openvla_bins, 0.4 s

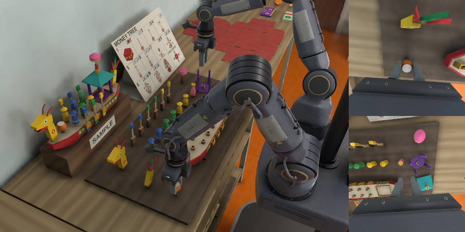R 121 -229 1457, 0 76 65, 44 -58 68, 22. L 5 228 1126, 0 76 65, 44 -58 68, 29. Base. Camera 1746, 0 -76 -65

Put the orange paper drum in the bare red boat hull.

128 128 128 128 128 128 51 144 65 132 128 128 128 64 128 128 128
